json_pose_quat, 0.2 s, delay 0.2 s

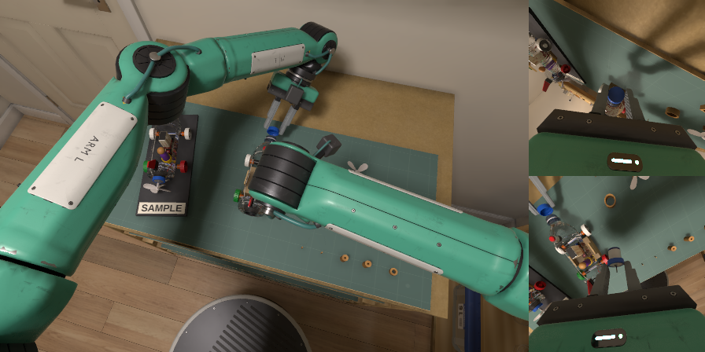R 468 130 152, 20 1 -98, -3 -100 -1, 27. L 630 277 68, -72 2 -69, 33 -87 -37, 29. Base. Camera 306 61 700, 29 24 -93, 58 -82 -3
{"right": {"position": [0.468, 0.130, 0.152], "rotation": [0.005, -0.995, 0.017, -0.102], "gripper": 0.027}, "left": {"position": [0.630, 0.277, 0.068], "rotation": [0.110, -0.889, -0.233, 0.378], "gripper": 0.029}, "base": [0.000, 0.000, 0.000]}

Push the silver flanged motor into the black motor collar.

{"right": {"position": [0.402, 0.158, 0.166], "rotation": [0.033, -0.955, -0.104, -0.275], "gripper": 0.000}, "left": {"gripper": 0.020}}
